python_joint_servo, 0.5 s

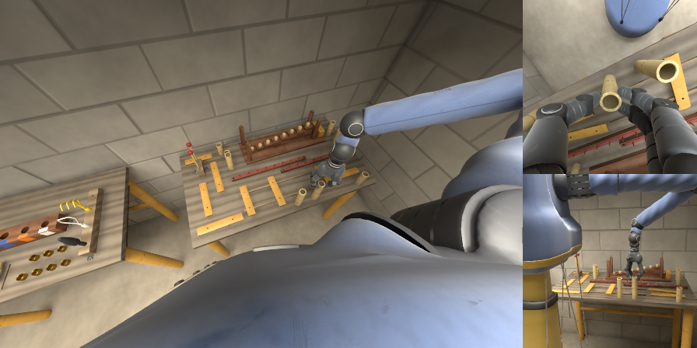R joints 98 72 -134 133 -60 -22 80, 429 -424 156, 0 0 -100, 43 90 0, 25, tips 0 -26 176, 15 22 178, -15 23 178. Torso joints 894. Base. Head -16 58. Camera 121 -28 914, 50 -14 -85, -28 -96 0
arm.servo_j([1.714, 1.254, -2.339, 2.316, -1.056, -0.382, 1.396])
arm.gripper.move(0.025)
arm.move_thumb(0.000, -0.026, 0.176)
arm.move_index(0.015, 0.022, 0.178)
arm.move_middle(-0.015, 0.023, 0.178)
torso.move(0.894)
base.move(0.000, 0.000, 0.000)
head.move(-0.279, 1.018)

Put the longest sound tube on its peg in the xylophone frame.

arm.servo_j([1.663, 1.204, -2.161, 2.304, -1.166, -0.309, 1.479])
arm.gripper.move(0.011)
arm.move_thumb(0.000, -0.014, 0.172)
arm.move_index(0.015, 0.012, 0.175)
arm.move_middle(-0.015, 0.012, 0.175)
torso.move(0.888)
base.move(0.000, 0.000, 0.001)
